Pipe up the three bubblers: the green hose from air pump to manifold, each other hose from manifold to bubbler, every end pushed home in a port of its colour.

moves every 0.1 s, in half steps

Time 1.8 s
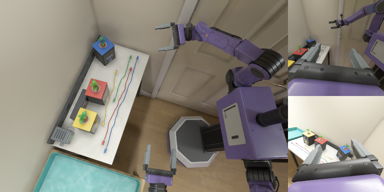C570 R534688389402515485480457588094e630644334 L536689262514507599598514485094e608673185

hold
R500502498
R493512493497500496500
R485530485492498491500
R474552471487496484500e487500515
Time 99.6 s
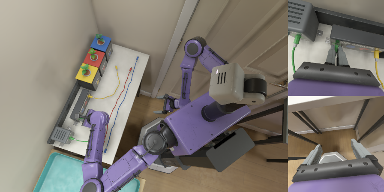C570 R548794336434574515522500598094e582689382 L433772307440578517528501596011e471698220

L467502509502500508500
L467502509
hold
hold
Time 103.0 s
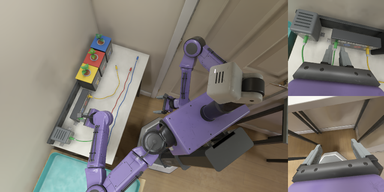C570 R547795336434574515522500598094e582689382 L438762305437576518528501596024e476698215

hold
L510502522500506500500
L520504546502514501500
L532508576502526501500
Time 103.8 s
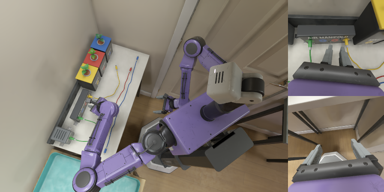C570 R547795336434574515522500598094e582689382 L448765329443574535553501585024e465698229

L554512618503540503500
L555512616502540501500
L555512616502540501500
L555512616504540501500e479508592
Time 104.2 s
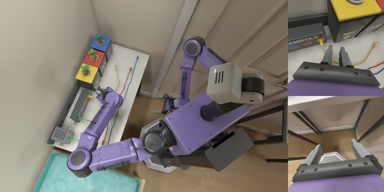C570 R547795336434574515522500598094e582689382 L457767350452573549572501570024e457697247

L556512618504540501500
L557512617504540501500
L557510615504542501500
L555510616504542501500
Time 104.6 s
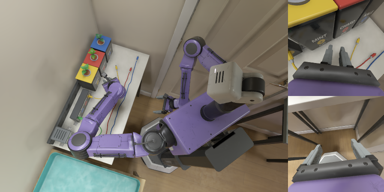C570 R547795336434574515522500598094e582689382 L467769371465572560586500550024e455699264

L555510614504540501500
L554510610504538501500
L552510602504536501500
L542508582502530501500
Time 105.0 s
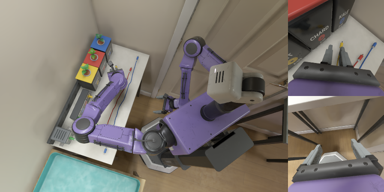C570 R547795337434574515522500598094e582689382 L476771390479570568596500529024e456700280

L530506560502522499500
L515502533502512499500
hold
L501498504
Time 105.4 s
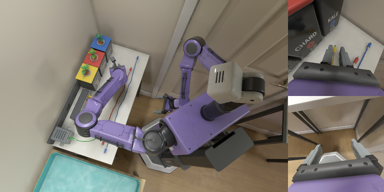C570 R547795337434574515522500598094e582689382 L479772396484570570598500522024e458701286

hold
hold
L498520507500500500497
L497540513500500500495
L497548513
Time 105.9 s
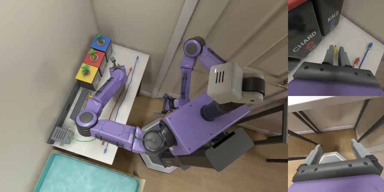C570 R547795336434574515522500598094e582689382 L479774397484570570598500522019e458702287

L499542511
L498534507
L501528502
L500518500
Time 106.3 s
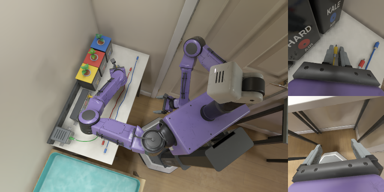C570 R547795337434574515522500598094e582689382 L479781398484569570598500522019e460706290

hold
hold
hold
L500502500500500500481
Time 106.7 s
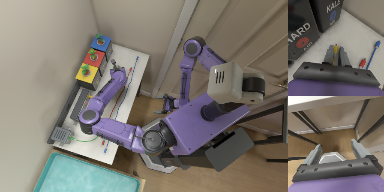C570 R547795336434574515522500598094e582689382 L479782398484569570598500522019e460706290

hold
hold
hold
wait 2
L500480500
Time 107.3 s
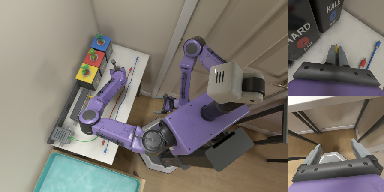C570 R547795336434574515522500598094e582689382 L479782398484569570598500522011e460706290

L499458498
L496442491500492500500
L494444479500484500500
L489454468500472500500
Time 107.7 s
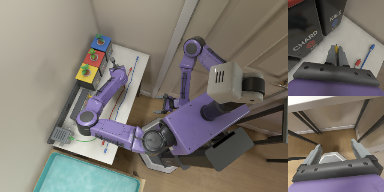C570 R547795337434574515522500598094e582689382 L478773396480569569596500528011e458702288

L486464460500464500500
L484474455500458500500
L482476453500456500500
L483478451498456501500
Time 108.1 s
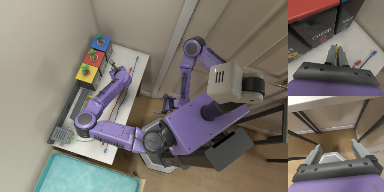C570 R547795337434574515522500598094e582689382 L475768388464569563586499550011e457700285

L483480451498456501500
L482482449499456502500e501496502
L484488448500456500500e501496504
L484494446500456500500
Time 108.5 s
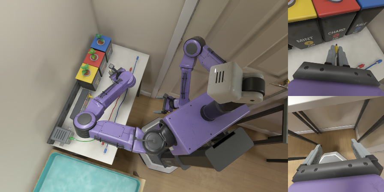C570 R547795337434574515522500598094e582689382 L472765379449569551570499571011e457698285

L483500444500456500500
L483504442499456502500
L485506442499456502500
L486506446498456501500
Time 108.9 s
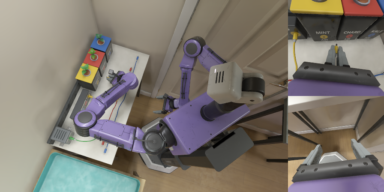C570 R547795336434574515522500598094e582689382 L469765369437569535549500587011e458697286

L482510449500458500500
L477518460500466500500
L470526473500476500500
L466530490498486501500
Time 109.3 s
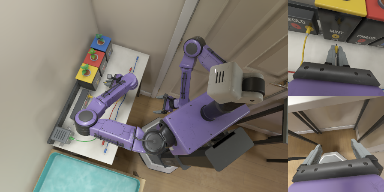C570 R547795337434574515522500598094e582689382 L465769362432569523531500595011e458697287

L467532500
L478522504
hold
L498502501
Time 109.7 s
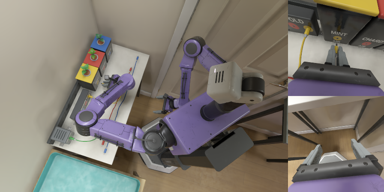C570 R547795337434574515522500598094e582689382 L461772363431569521529500596011e458699287

hold
hold
L491500504
L481500507502500499500
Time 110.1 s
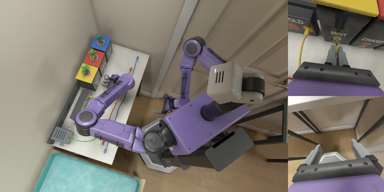C570 R547795337434574515522500598094e582689382 L460772363431569521530500596011e458699287

L475500509
L475500507
L479498506
L481498505
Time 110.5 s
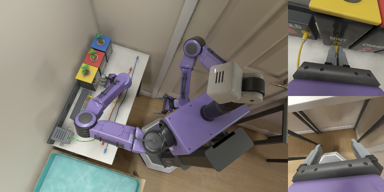C570 R547795336434574515522500598094e582689382 L456772364431569522530500596011e458700286

L483498506501500502500
L483500506
L479500507
L475500509
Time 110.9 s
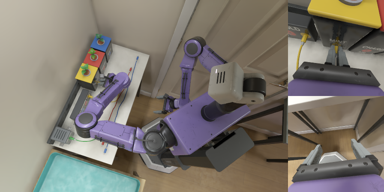C570 R548794336434574515522500598094e582689382 L455772365431569521530500595011e458700285

L473500509501500504500
L473500507
L473500509503500505500
L470500510
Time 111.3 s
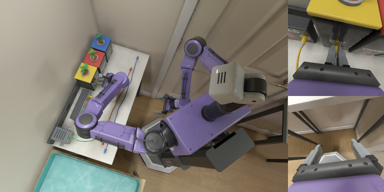C570 R548794336434574515522500598094e582689382 L453772365431569521530500595011e457700285

L470500510504500507500
hold
hold
hold
L483500506
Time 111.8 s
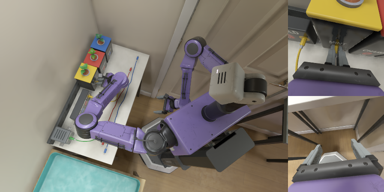C570 R548794336434574515522500598094e582689382 L452772366431569522530500595011e457700285

L490500503
L496500501
L502498499501500504513
hold
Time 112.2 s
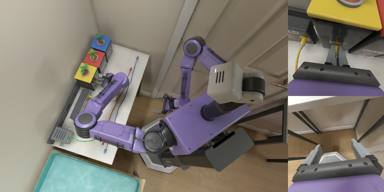C570 R547795337434574515522500598094e582689382 L452772366430568522530500595020e457700285

L504500499
hold
L504496499
L506484498
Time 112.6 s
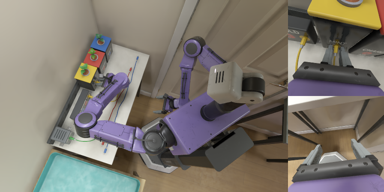C570 R547795337434574515522500598094e582689382 L453772365429567522530500595024e457700285

L512470497
L521458493
L530454490
L530458490
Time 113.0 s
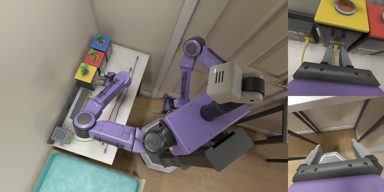C570 R547795336434574515522500598094e582689382 L456766364430567522530500595024e457696284

L525468491
L515482494
hold
hold
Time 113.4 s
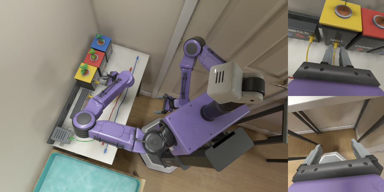C570 R547795336434574515522500598094e582689382 L459762363429567522530500595024e457694284

hold
L508502506500508500500
L516504514500516500500
L524506523500528500500
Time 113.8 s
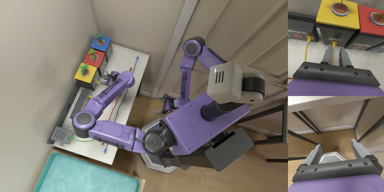C570 R547795337434574515522500598094e582689382 L461762365431567526535500594024e457694284

L532508527500536500500e496512485
L537508530499542498500e495514481
L539508531499544498500e498514484
L540508533499544498500e498512486
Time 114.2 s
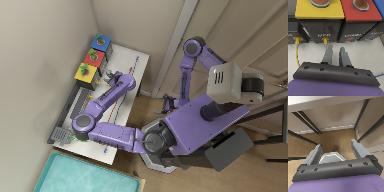C570 R547795336434574515522500598094e582690382 L467764370440568542558500582024e457696282

L539508531500542500500
L539510531500544500500
L541510531500544500500
L541508531499544498500
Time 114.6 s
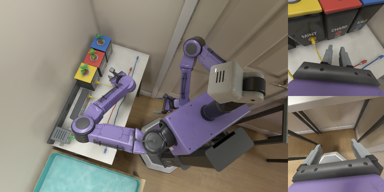C570 R547795336434574515522500598094e582689382 L474765376453568556577501564024e456698280

L541508529499544498500
L541508529501544498500
L541510529500544500500
L542508528500542500500
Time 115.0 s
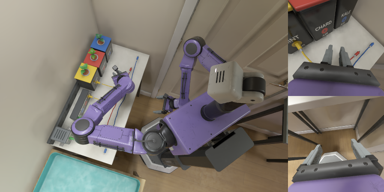C570 R547795336434574515522500598094e582689382 L481767381470568566591500541024e456699278

L542508528500542500500
L542508528499544498500
L542508526499544498500
L542508526500544500500
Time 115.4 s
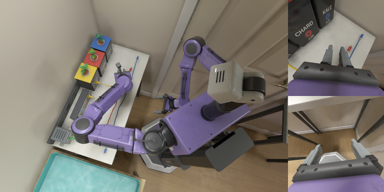C570 R547795337434574515522500598094e582689382 L489768386489569572599500516024e456699279

L541508524500544500500
L541510524500544500500
L541510524498542499500
L541510522498542501500
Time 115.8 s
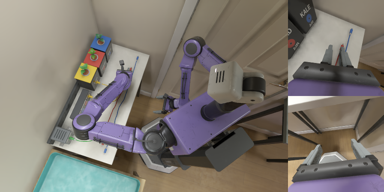C570 R547795336434574515522500598094e582689382 L496770390508569572599500489024e457697283

L539508521500540500500
Re499500498 L531506517500534500500e508480531
L524504512500524500500e510482529
L512502507500514500500e507490519
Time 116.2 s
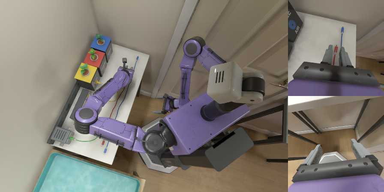C570 R547795337434574515522500598094e582689382 L502771393521569569596500471024e458693288

hold
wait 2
L502500499
hold
hold
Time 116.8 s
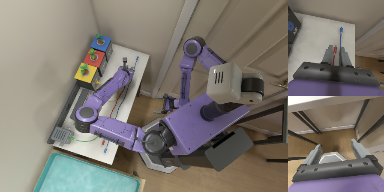C570 R547795337434574515522500598094e582689382 L502772393522569569595500469024e459692289

L504520507500500500497
L505538513500500500495
L506546515
L505542511
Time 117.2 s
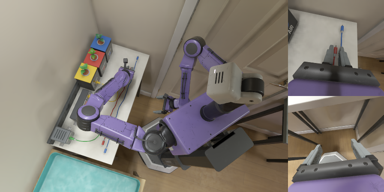C570 R547795337434574515522500598094e582689382 L503778395522569568595500469019e459696292

L503534505
L502528501
L502518499
hold
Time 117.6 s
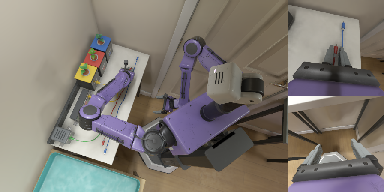C570 R547795336434574515522500598094e582689382 L503782396522569569595500469019e460700293

L500504500
hold
L500502500499500498481
hold
hold
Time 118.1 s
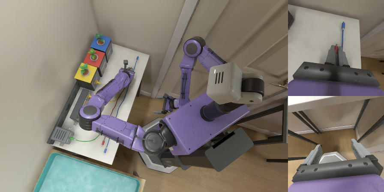C570 R547795336434574515522500598094e582689382 L503782396523569569595500469011e460700293

hold
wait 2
L502478499
L500458500498498501500
L494444500500492500500
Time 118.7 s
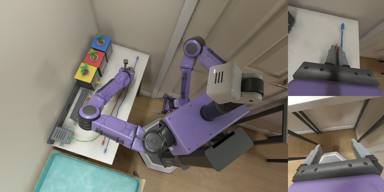C570 R547795337434574515522500598094e582689382 L503779396523569569595499469011e460698293

L489448499500482500500
L483460498500472500500
L479472499500464500500
L475482498500458500500
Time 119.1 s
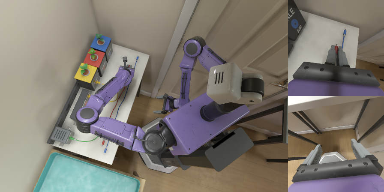C570 R547795336434574515522500598094e582689382 L501771396512570571599499483011e459697289

L475484498501456502500
L474484496501456502500
L474484496501456502500
L474486494500456500500
